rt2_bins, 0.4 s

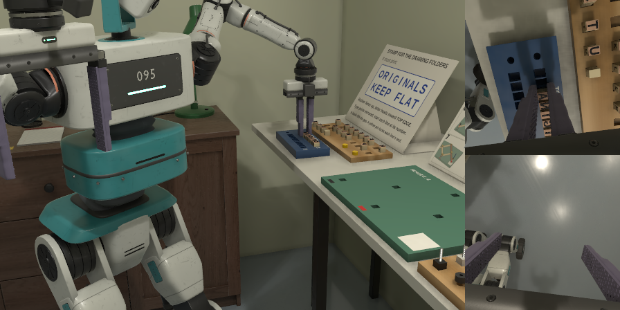R 417 -344 288, 0 0 -100, 0 -100 0, 128. L 117 611 39, 0 0 -100, 57 82 0, 16. Base. Camera 1031 -629 500, -67 67 -33, 71 70 -3

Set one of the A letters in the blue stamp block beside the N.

0 128 128 128 128 128 128 0 127 128 127 128 128 128 196 128 128 128
